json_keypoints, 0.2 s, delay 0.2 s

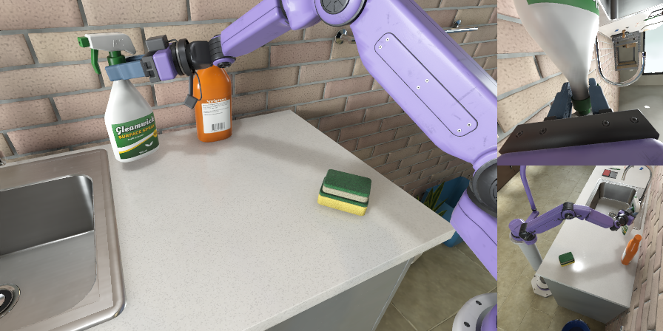R 669 316 1128, 40 90 -17, -91 41 0, 32. Camera 25 329 1305, 74 -36 -57, -43 -90 2
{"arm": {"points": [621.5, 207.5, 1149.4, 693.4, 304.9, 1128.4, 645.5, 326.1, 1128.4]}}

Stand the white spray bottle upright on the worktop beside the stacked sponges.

{"arm": {"points": [594.3, 149.5, 1152.9, 651.6, 253.4, 1132.3, 633.3, 261.5, 1132.3]}}
